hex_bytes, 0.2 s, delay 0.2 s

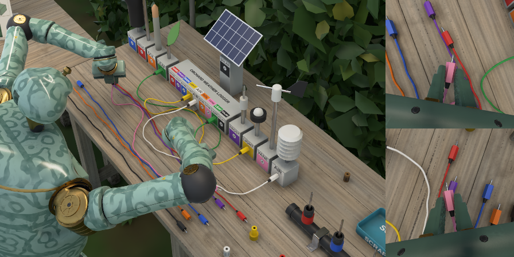R 7 1360 1120, 43 88 -19, -40 -1 -92, 15. L -335 1360 1619, -3 88 47, 100 0 5, 15. Base. Camera 2279, -2 71 71, 100 3 0

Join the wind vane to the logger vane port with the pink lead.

88275781C8D47FF656FF170E9F675B7107F6994FF2800800800
